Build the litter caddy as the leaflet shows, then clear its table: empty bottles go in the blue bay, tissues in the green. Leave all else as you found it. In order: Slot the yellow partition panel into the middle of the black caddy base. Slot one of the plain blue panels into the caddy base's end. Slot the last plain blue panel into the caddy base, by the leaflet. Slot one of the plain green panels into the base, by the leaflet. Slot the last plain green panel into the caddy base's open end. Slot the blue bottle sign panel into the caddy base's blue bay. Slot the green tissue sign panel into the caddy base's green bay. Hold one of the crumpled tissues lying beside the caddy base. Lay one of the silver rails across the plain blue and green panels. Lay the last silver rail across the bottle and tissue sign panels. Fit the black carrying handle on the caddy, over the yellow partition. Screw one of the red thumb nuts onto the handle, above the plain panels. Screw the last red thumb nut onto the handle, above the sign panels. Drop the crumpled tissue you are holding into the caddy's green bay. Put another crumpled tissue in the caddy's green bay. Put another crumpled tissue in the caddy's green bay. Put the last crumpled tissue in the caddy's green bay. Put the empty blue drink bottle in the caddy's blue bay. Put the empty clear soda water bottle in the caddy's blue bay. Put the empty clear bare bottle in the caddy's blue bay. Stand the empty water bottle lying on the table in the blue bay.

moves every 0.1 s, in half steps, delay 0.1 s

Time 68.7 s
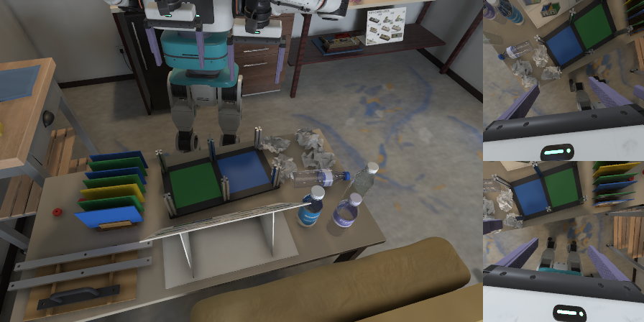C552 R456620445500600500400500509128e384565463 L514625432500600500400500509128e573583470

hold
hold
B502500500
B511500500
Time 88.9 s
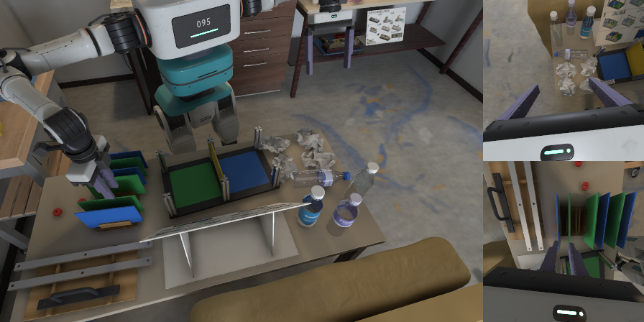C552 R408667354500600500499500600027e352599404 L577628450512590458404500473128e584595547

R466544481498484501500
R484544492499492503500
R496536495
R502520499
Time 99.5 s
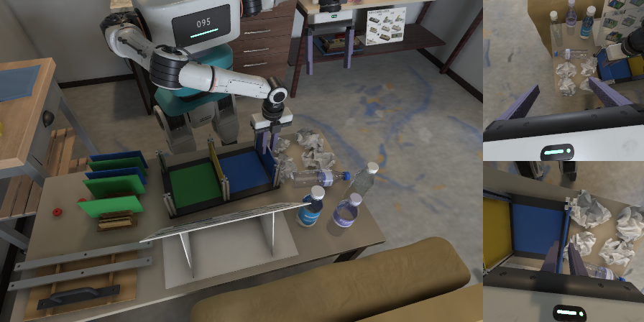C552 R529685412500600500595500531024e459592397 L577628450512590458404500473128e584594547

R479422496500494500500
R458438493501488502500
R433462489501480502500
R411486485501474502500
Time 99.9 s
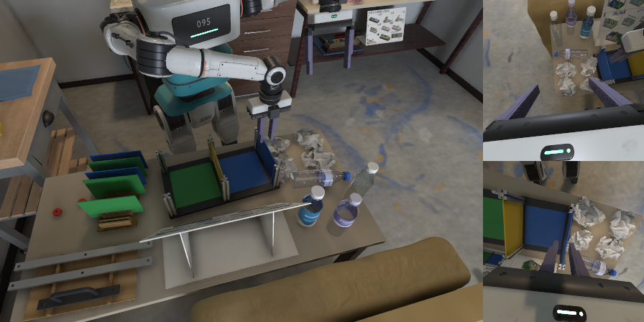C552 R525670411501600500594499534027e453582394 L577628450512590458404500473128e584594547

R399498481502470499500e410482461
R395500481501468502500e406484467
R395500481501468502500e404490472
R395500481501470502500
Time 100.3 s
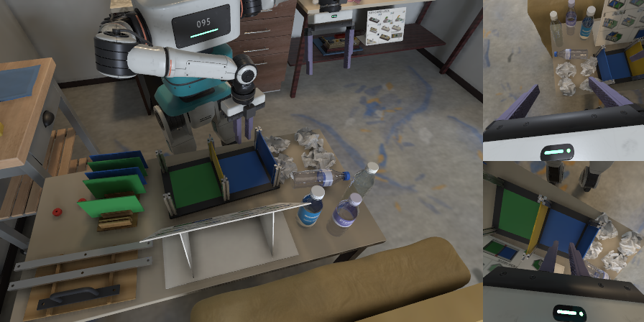C552 R503667407501600500583499555027e433578386 L577628450512590458404500473128e584594547

R393502482501470502500
R393502482501468502500
R395500481501468502500
R395500481501468502500
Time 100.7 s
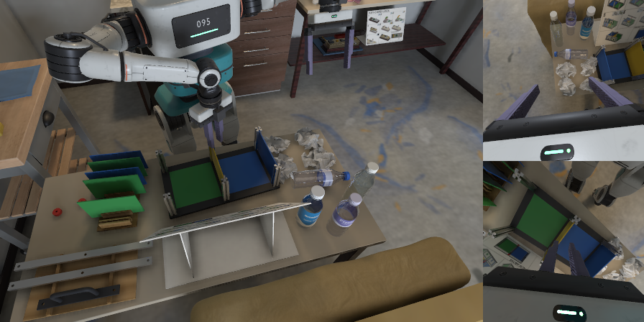C552 R480667403501600500568499574027e409578382 L577628450512590458404500473128e584594547

R393500482501468502500e389510520
R393500482499470503500e384518528
R395500481499470503500e383530537
R394500479501468502500e384538550
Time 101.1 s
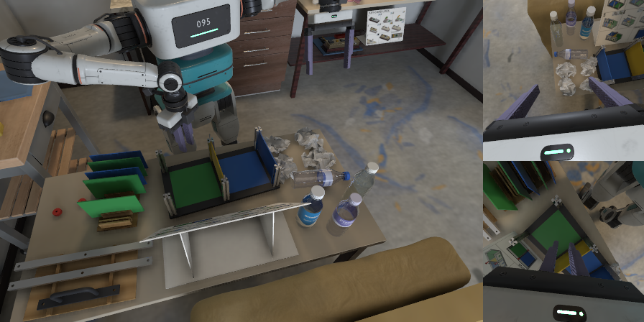C552 R456667398501600500548499588027e383582386 L577628450512590458404500473128e584594547

R394500479501468502500
R395500481499470503500
R393500482500470504500
R392500480500468504500
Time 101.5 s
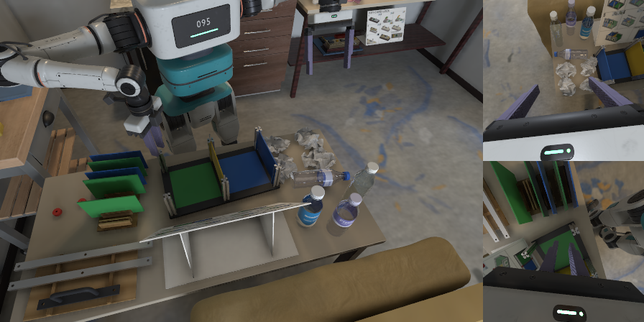C552 R433667394501600500526500597027e357593400 L577628450512590458404500473128e584594547

R393500477499468503500
R394500479501470502500
R397504482501470502500e464562586
R409510484499474503500e473542576
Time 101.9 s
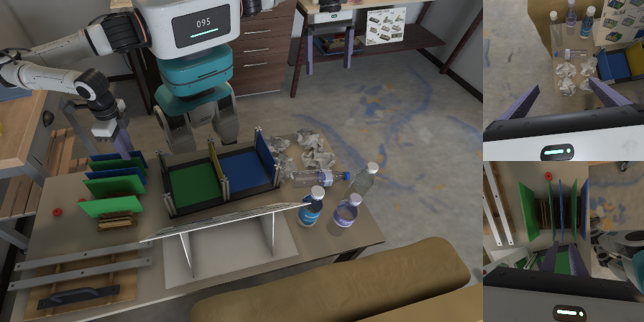C552 R410667390501600500502500600027e341608421 L577628450512590458404500473128e584594547

R431528485499480503500
R452544489500488504500
R478544494
R492534497501498502500
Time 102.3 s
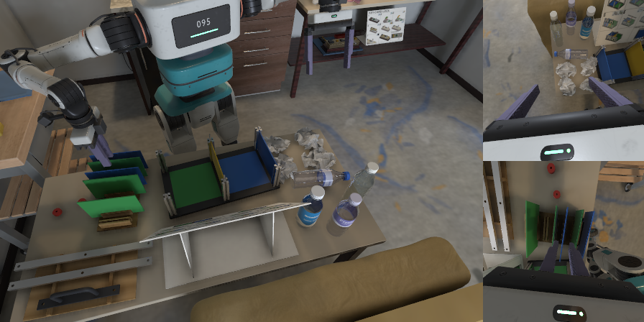C552 R394673387501600500486500599027e337615434 L577628450512590458404500473128e584594547

R497518499
R500506500
hold
hold
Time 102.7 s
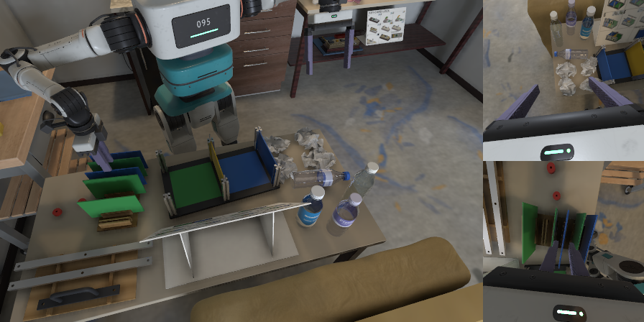C552 R393677387500600501485499599027e336614435 L577628450512590458404500473128e584594547

R500518500497502499500
R501536502
R499544503500502500500e500506504
R500546500e500504500
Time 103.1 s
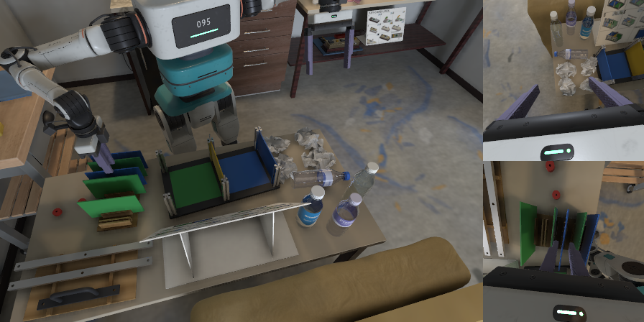C552 R394681387500600500486500599027e336614436 L577628450512590458404500473128e584594547

R500542500e498488496
R500534500500500500473e497478493
R500518500e500486494
R500508500
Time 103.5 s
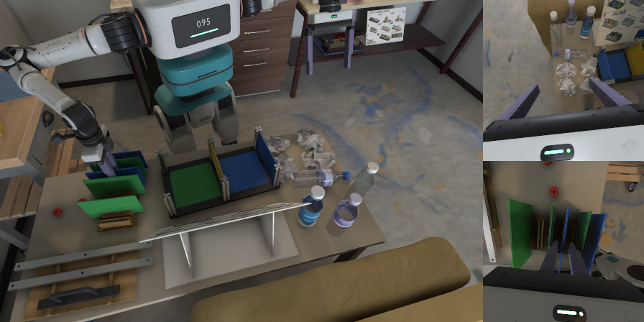C552 R393690387500600500486500599027e336612434 L577628450512590458404500473128e584594547

hold
hold
hold
hold
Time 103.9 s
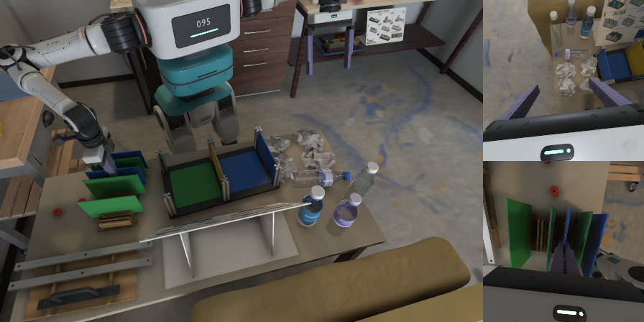C552 R393692387500600500486500599003e336612434 L577628450512590458404500473128e584594547

hold
R500482500
R500460500
R500436500
R502416499e498508505
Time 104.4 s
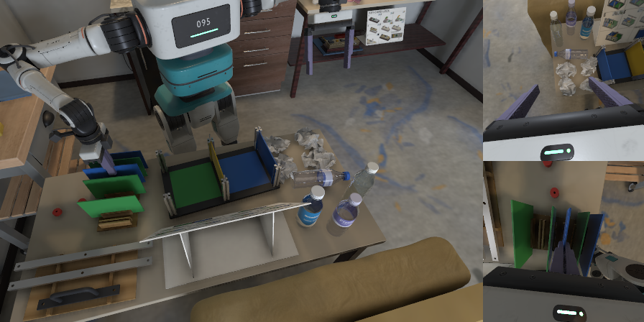C552 R393686387500600500486500599003e336612435 L577628450512590458404500473128e584594547

R500402500e501512497
R500398500e503500486
R504398500e503478475
R513402499e506464463
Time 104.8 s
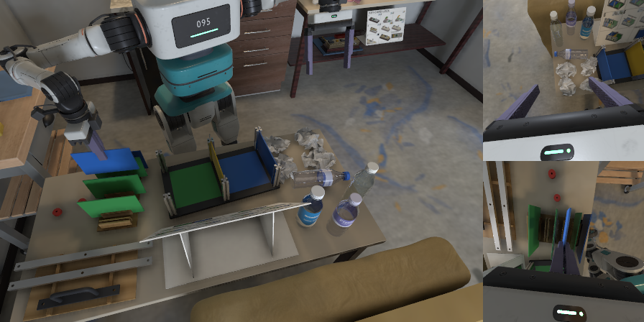C552 R394664387501600499486501599003e336613435 L577628450512590458404500473128e584594547

R536422498501498502500e513466447
R561446496500496500500
R585470495500496500500
R599488494502496499500
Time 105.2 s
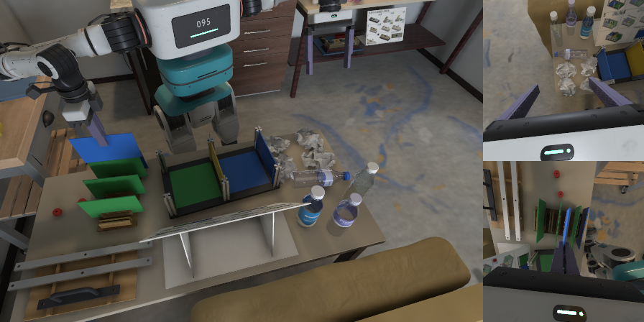C552 R403649387500600499485501599003e340606424 L577628450512590458404500473128e584594547

R605498493502496499500
R606500495499496498500
R606498495499496498500e573458425
R605496493499496498500
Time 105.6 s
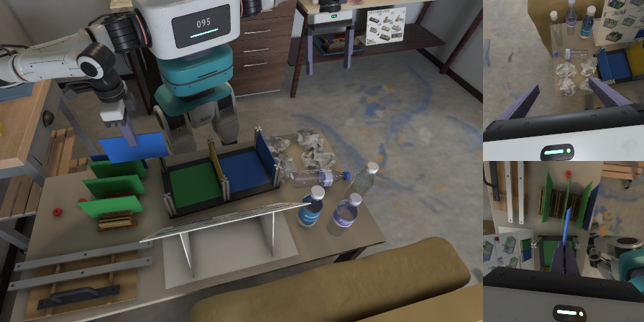C552 R426648386499600500481500598003e353597404 L577628450512590458404500473128e584594547

R605496493499496498500
R606498495499494498500
R605498493
R605498493499496498500
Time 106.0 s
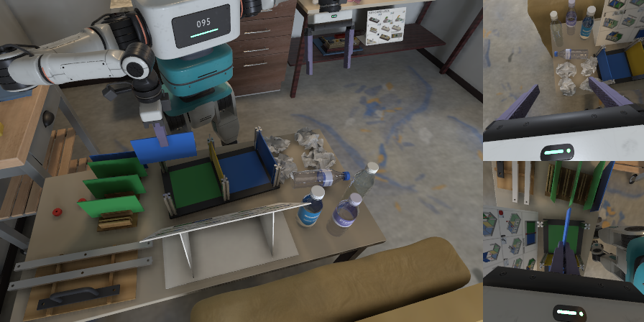C552 R450647385499600500478500598003e373589389 L577628450512590458404500473128e584594547

R605496493499494498500e600476470
R605496493
R605498493499496498500
R605498493499496498500
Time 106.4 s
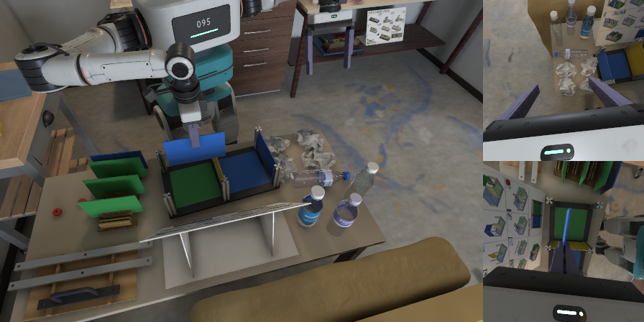C552 R473647384499600500475500597003e396584382 L577628450512590458404500473128e584594547

R605496493499496498500
R604496494499494498500
R603498492
R598498492497496497500
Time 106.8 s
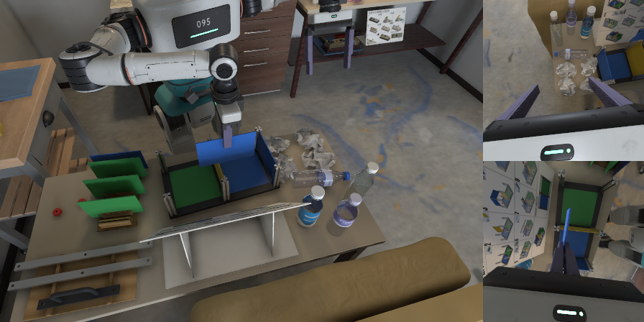C552 R496646383499600501471499596003e419583381 L577628450512590458404500473128e584594547

R583506492497496497500
R562518494
R534526494499498498500
R512526497
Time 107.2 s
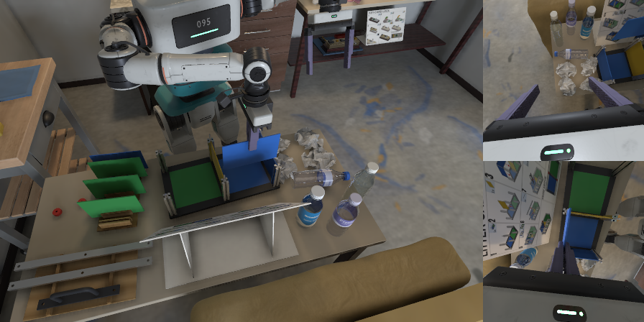C552 R513649382500600500469500595003e437584386 L577628450512590458404500473128e584594547

R501516497
hold
hold
hold
R500502500
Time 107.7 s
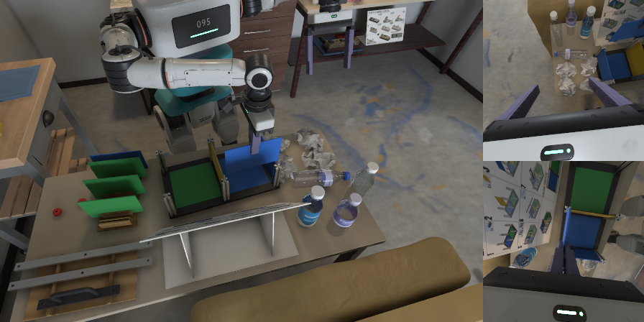C552 R513652382500600500469501595003e438586386 L577628450512590458404500473128e584594547

R500506500
R499510503
R499510503
R500510500
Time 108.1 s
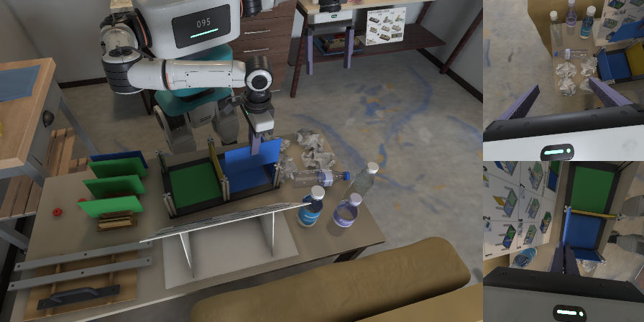C552 R513653382500600499469501595003e438587385 L577628450512590458404500473128e584594547

R500510500
R500510500
R500510500
R500510500
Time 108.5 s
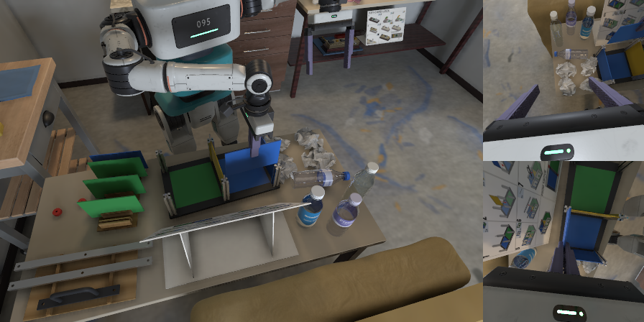C552 R513656382500600500469501595003e438588385 L577628450512590458404500473128e584594547

R500510500
R500510500e503494501
R500510500e500498500
R500508500
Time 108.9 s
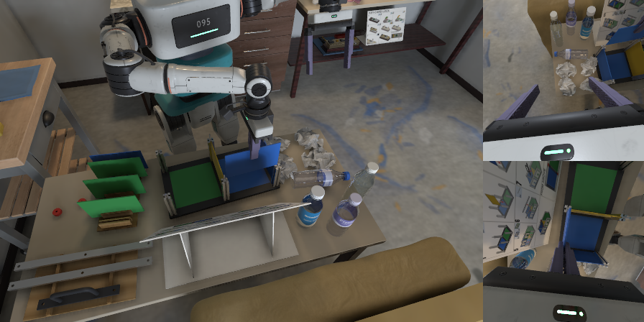C552 R513658382500600499469501595003e438588385 L577628450512590458404500473128e584594547

R500510500
R500510500
R500510500
R500510500
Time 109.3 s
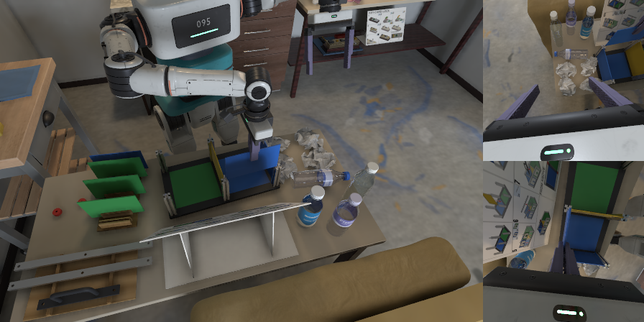C552 R513660382500600500469501595003e438589385 L577628450512590458404500473128e584594547

R500510500
R500510500
R500508500
R500506500
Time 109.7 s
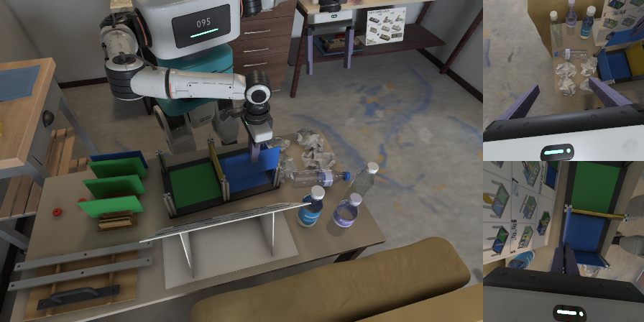C552 R513663382500600500469501595003e438591385 L577628450512590458404500473128e584594547

hold
hold
hold
R500514500
R500530500
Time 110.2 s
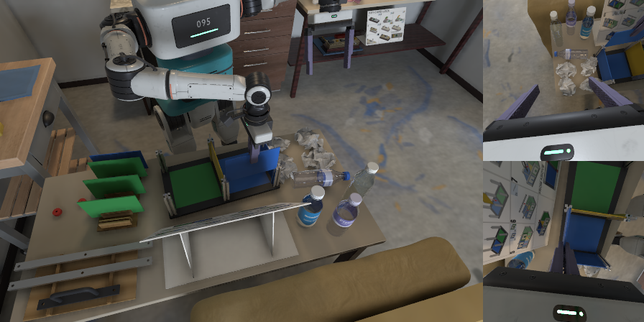C552 R513663382500600500469501595003e438591385 L577628450512590458404500473128e584594547

R500546500
R500556500
R500560500
R500558500
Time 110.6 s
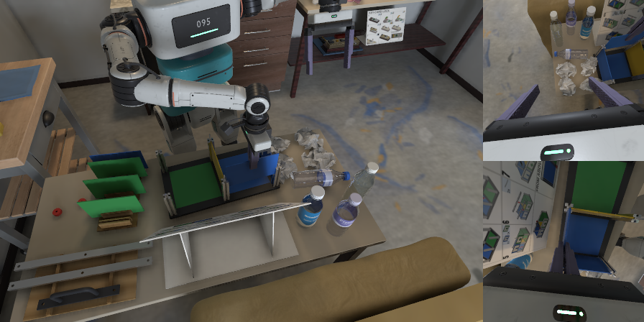C552 R513673382500600500469500595003e439596384 L577628450512590458404500473128e584594547

R500554500
R500548500
R500536500
R500524500
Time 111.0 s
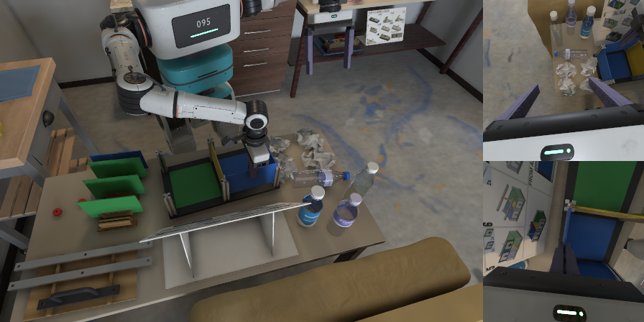C552 R513685382500600500469500595003e440602385 L577628450512590458404500473128e584594547

R500516500
R500514500
hold
R500502500
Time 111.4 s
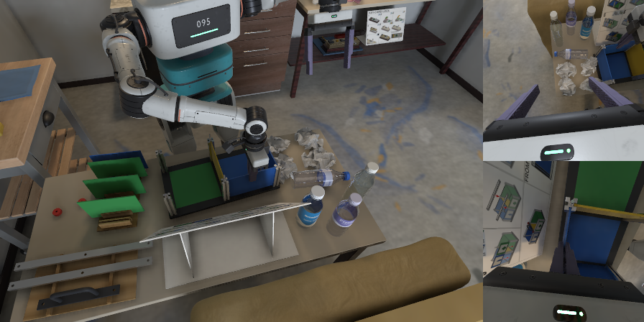C552 R513689382500600500469501595003e440604385 L577628450512590458404500473128e584594547

hold
hold
R500502500500500500521
hold
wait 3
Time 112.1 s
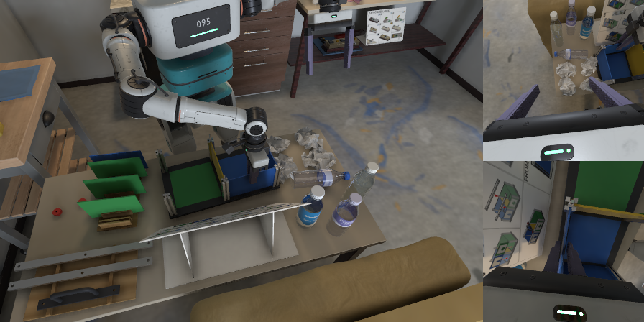C552 R513690382500600500469501595024e440605385 L577628450512590458404500473128e584594547

R500498500
hold
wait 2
R500482500
R500458500
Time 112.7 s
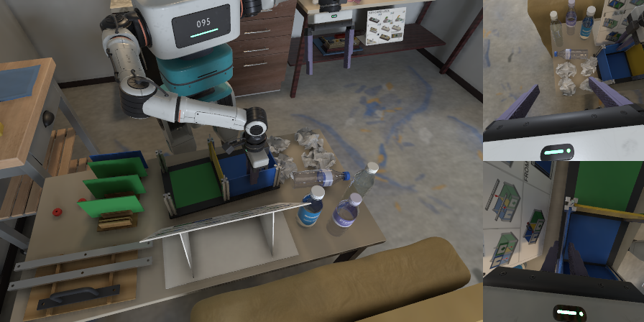C552 R513689382500600500469501595024e440605385 L577628450512590458404500473128e584594547

R499432498
R495416498500500500503
R477420497
R454438493501502502500
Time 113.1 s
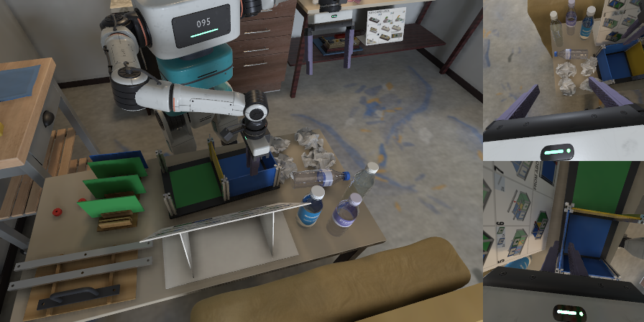C552 R512674382501600499469501595024e438598384 L577628450512590458404500473128e584594547

R427464487501504502500
R405486481501504502500e408480482
R394498479501504502500
R392500480503504501500
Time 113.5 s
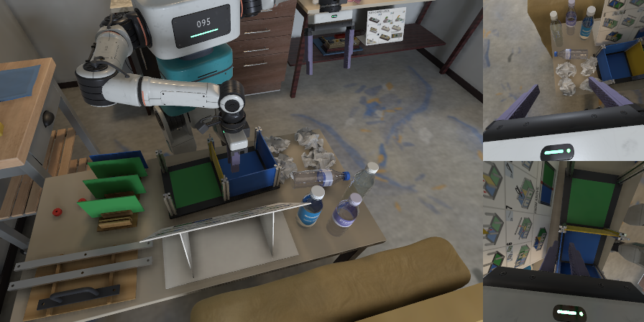C552 R495667378500600499471501596027e423592380 L577628450512590458404500473128e584594547

R392502480503504501500
R392500480501506502500
R392500480
R394500479501504502500
